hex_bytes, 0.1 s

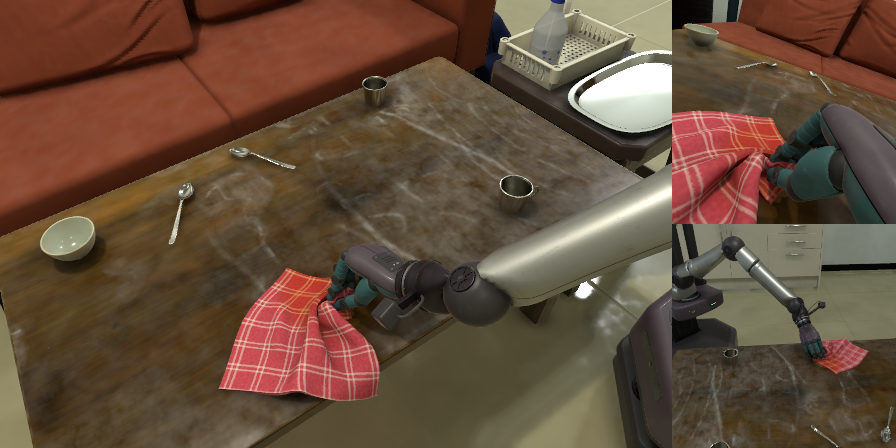R -30 620 417, -49 87 5, -48 -32 82, 0, tips 17 36 125, 21 51 126, 5 49 126, -12 48 119, -27 49 109. Camera 639, -4 74 67, 100 5 0

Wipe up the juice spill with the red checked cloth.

8CB81D86980D8247A2FFF800800800800800800800800800800800800800800800
